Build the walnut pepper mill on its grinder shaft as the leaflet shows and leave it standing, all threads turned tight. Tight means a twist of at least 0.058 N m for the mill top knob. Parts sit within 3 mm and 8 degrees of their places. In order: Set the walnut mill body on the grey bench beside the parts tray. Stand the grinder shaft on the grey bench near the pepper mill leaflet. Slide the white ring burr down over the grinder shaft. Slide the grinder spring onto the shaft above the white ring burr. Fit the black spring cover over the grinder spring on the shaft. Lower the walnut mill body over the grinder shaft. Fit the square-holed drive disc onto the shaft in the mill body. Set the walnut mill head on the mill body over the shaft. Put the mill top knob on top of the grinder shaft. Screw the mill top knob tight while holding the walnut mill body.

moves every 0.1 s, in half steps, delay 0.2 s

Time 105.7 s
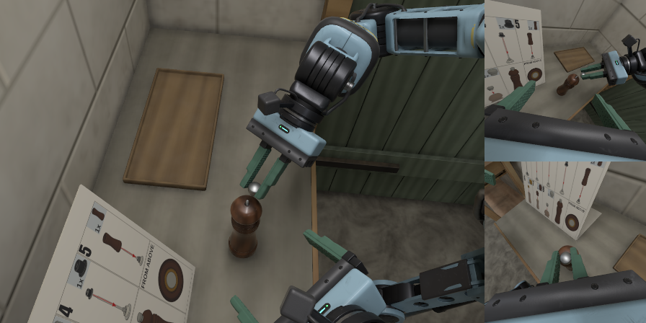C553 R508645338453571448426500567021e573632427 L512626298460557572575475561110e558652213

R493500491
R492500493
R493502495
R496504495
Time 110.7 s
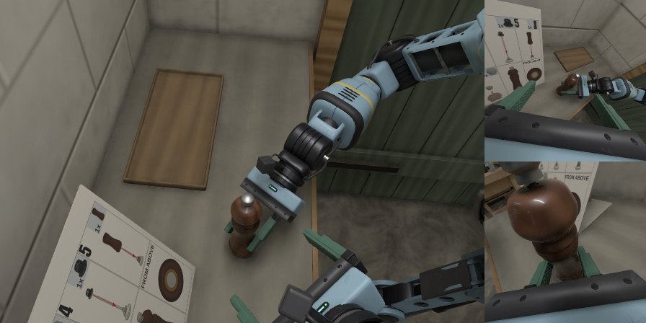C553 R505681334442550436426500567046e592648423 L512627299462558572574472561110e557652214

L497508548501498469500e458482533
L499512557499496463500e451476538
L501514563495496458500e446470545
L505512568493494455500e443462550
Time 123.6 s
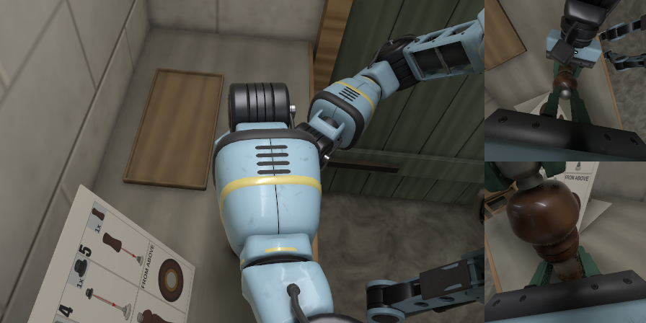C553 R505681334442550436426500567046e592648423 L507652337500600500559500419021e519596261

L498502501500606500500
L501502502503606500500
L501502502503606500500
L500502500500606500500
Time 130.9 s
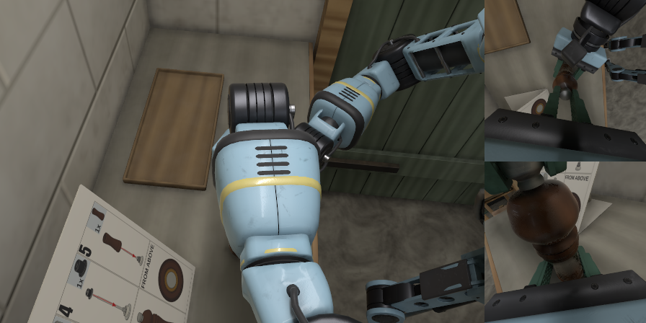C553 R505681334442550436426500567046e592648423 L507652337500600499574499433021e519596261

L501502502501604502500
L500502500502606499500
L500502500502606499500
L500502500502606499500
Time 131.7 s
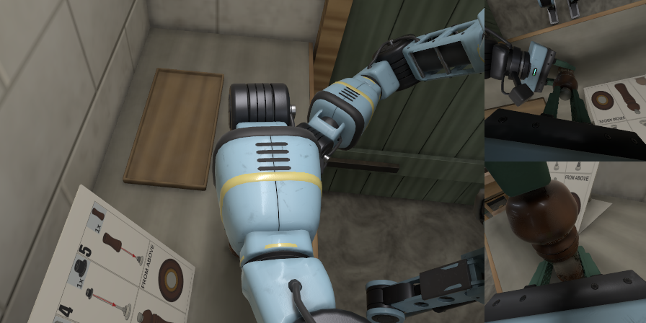C553 R505681334442550436426500567046e592648423 L507652337499600500431499428021e519594261

L500502500500578500500
L500502500500534500500
L500502500500508500500
hold
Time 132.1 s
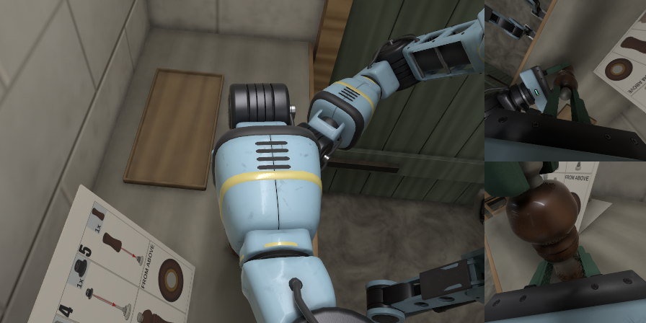C553 R505681334442550436426500567046e592648423 L507652337500600500403500475021e519593261

L500502500500500500510
hold
hold
hold
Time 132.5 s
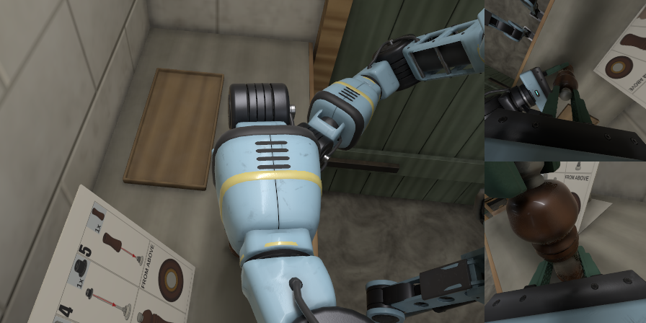C553 R505681334442550436426500567046e592648423 L507652337500600500403500475031e519594261

hold
L500500500500472500500
L500500500500428500500
L500500500500402500500
L500500500500396500500
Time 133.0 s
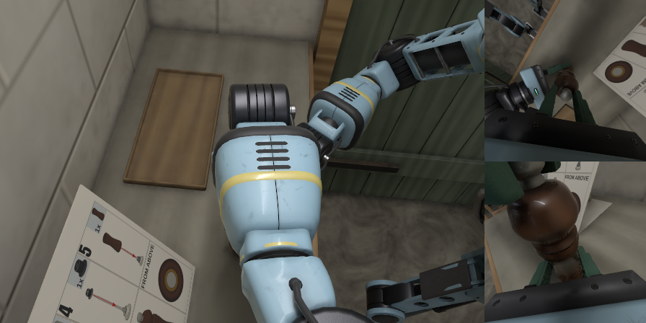C553 R505681334442550436426500567046e592648423 L507652337500600500412500452031e519594261

L500500500500394500500
L500500500500394500500
L500500500499394498500
L500500500499394498500
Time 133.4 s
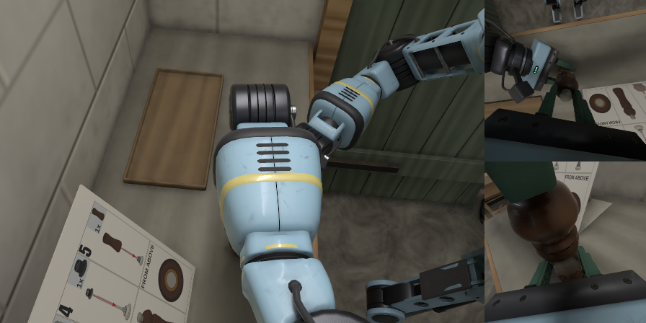C553 R505681334442550436426500567046e592648423 L507652337500600500473500404031e519595261

L500500500500396500500
L500500500500396500500
L500500500500394500500
L498500501500394500500
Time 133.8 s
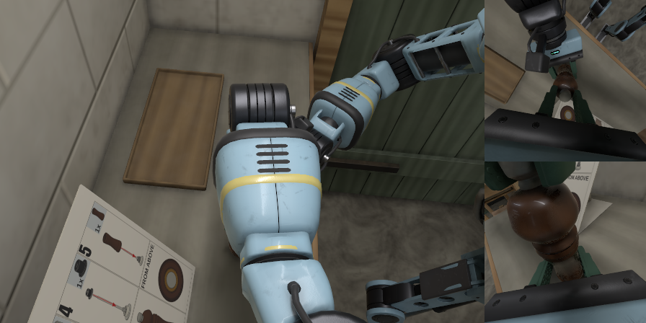C553 R505681334442550436426500567046e592648423 L507652337500600500550500413031e519596261

L500500500500394500500
L500500500500394500500
L500500500500394500500
L500500500500396500500
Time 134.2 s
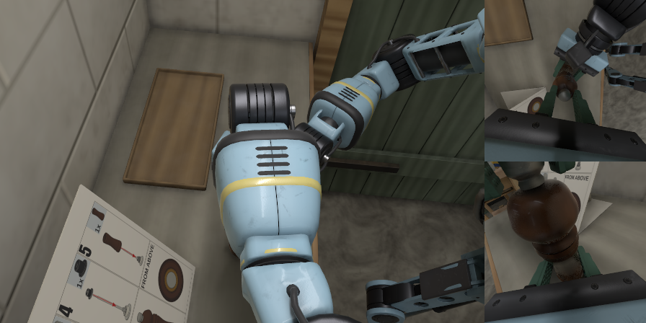C553 R505681334442550436426500567046e592648423 L507652337500600500597500476031e519597261

L500500500500396500500
L500500500500394500500
L500500500499394498500
L500502500499394498500
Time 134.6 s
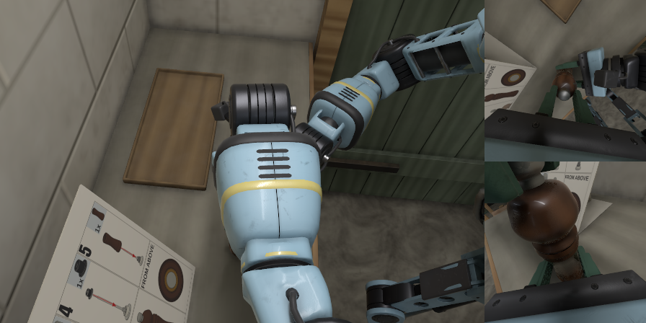C553 R505681334442550436426500567046e592648423 L507652337500600500585500552031e519598261

L500502500500394500500
L500500500500396500500
L498498501500396500500
L498500501499394498500e502518503
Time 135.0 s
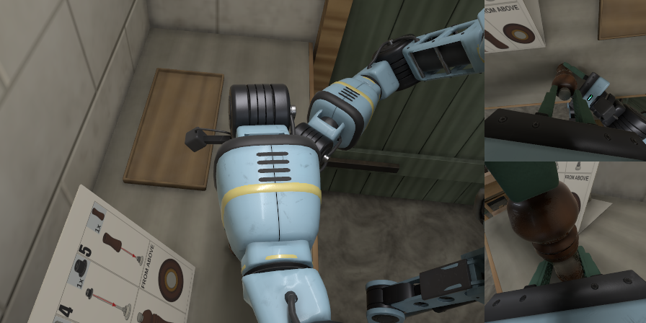C553 R505681334442550436426500567046e592648423 L507652337500600500522500598031e519600261

L500502500499394498500
L500502500500394500500
L500498500500396500500
L500500500499396498500
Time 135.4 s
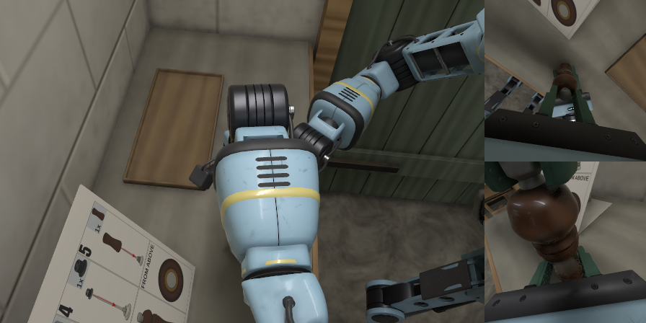C553 R505681334442550436426500567046e592648423 L507652337500600500445500584031e520604262

L500500500499422498500
L500500500500464500500
hold
L500500500500500500481
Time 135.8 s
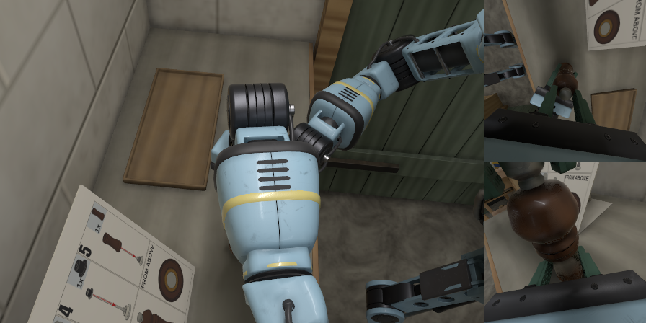C553 R505681334442550436426500567046e592648423 L507652337500600500409500543031e520606262

hold
hold
hold
hold
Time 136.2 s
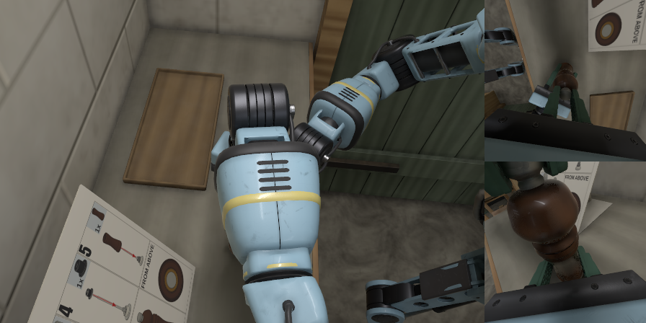C553 R505681334442550436426500567046e592648423 L507652337500600500409500542021e520606262

L500500500500528500500
L500500500500572500500
L500500500501598502500
L500500500501604502500
L500500500501604502500
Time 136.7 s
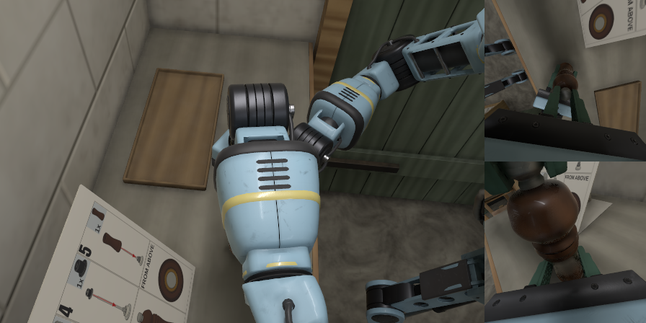C553 R505681334442550436426500567046e592648423 L507652337501600500430500571021e520604262

L500500500501606502500
L500500500501606502500
L500500503501604502500
L500500503500606500500
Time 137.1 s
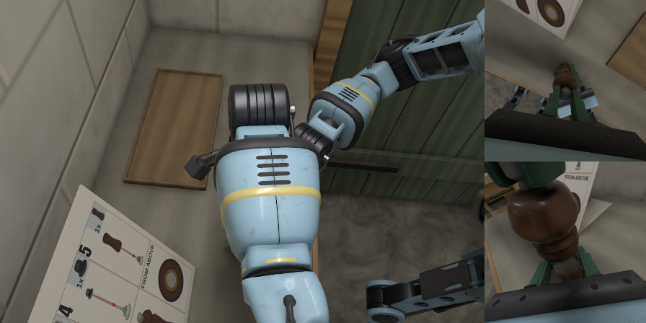C553 R505681334442550436426500567046e592648423 L507652337500600500502500600021e519601261

L501502502502606499500
L500502500502606499500
L500502500502606499500
L500502500502606499500
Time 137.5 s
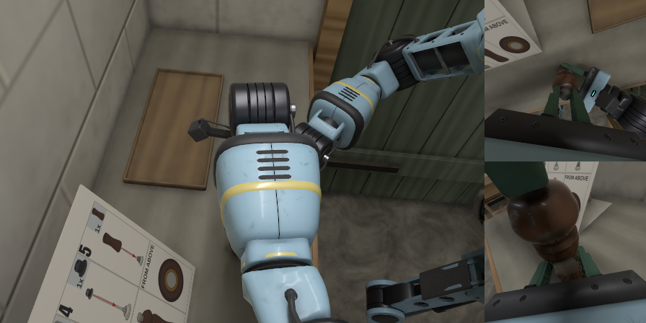C553 R505681334442550436426500567046e592648423 L507652337500600500572500569021e519599261

L501502502503604500500
L501502502501606502500
L500502500500606500500
L500502500500604500500
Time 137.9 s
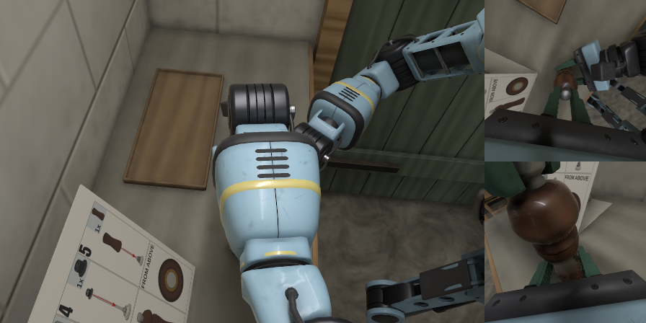C553 R505681334442550436426500567046e592648423 L507652337500600500600500496021e519597261

L500502500500606500500
L500502500500606500500
L498502501501606502500
L498502501503606500500
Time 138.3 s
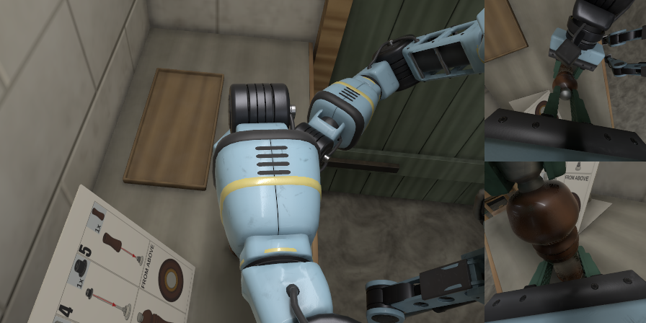C553 R505681334442550436426500567046e592648423 L507652337500600499567500426021e519596261

L500502500502606499500
L501502502500604500500
L501502502501604502500
L501502502503606500500
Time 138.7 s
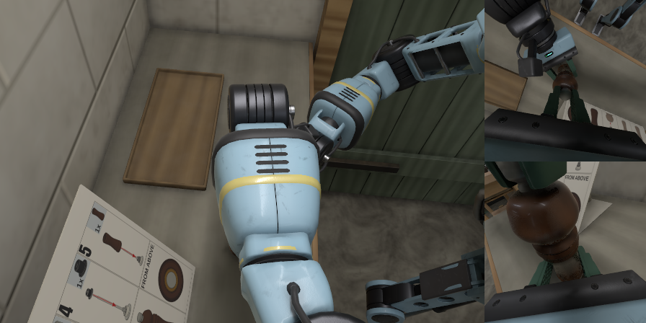C553 R505681334442550436426500567046e592648423 L507652337500600500493500400021e519595261

L500502500502606499500
L500502500500606500500
L500502500500606500500
L500502500500578500500
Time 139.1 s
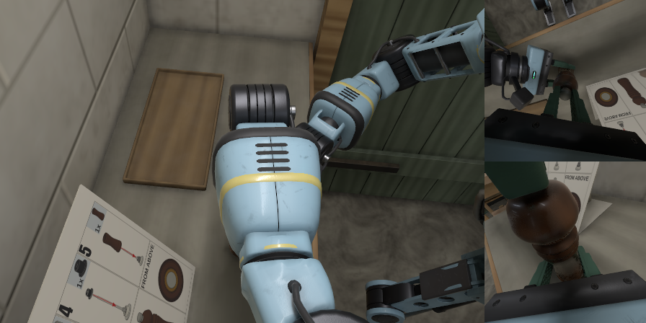C553 R505681334442550436426500567046e592648423 L507652337500600500424500435021e518594261

L500502500500534500500
hold
hold
L500502500500500500510
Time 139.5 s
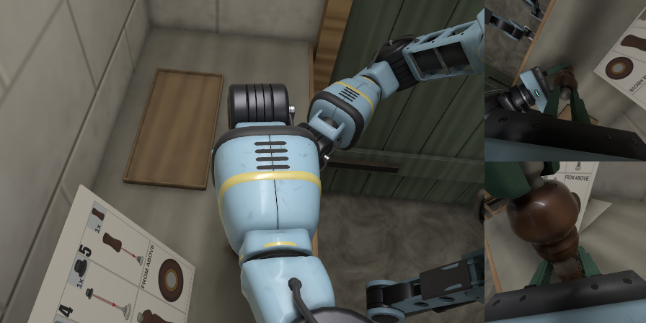C553 R505681334442550436426500567046e592648423 L507652337500600500403500475021e518594262

hold
hold
hold
L500498500500488500500
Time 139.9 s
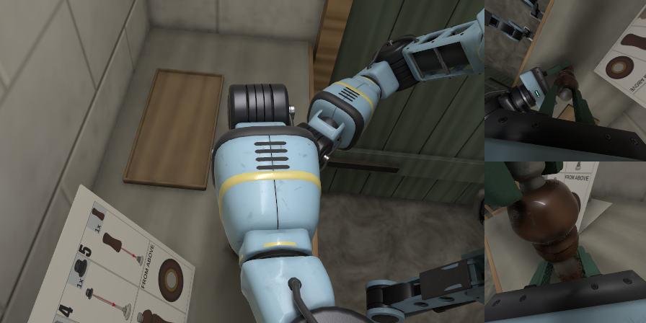C553 R505681334442550436426500567046e592648423 L507653337500600500403500475031e519594262

L500498500500450500500
L500500500500414500500
L500502500500398500500
L500500500500394500500
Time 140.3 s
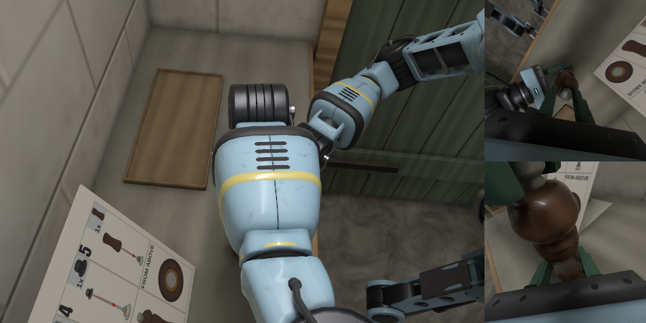C553 R505681334442550436426500567046e592648423 L507652337500600500412500452031e518594261

L500500500500394500500
L500500500500394500500
L500500500499394498500
L499500498499394498500
